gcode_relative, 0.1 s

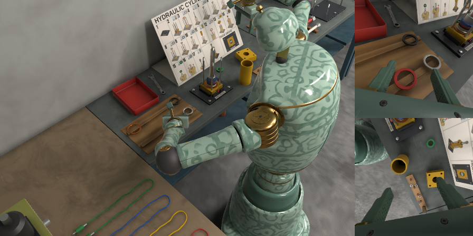R 305 -409 298, 1 1 -100, 83 -56 0, 80. L 473 24 63, 30 -81 -50, -93 -36 1, 64. Base. Camera -11 1058 1271, 29 -62 -73, -92 -39 -4

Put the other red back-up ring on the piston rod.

T2 G91 G1 X0.8 Y1.9 Z0.1
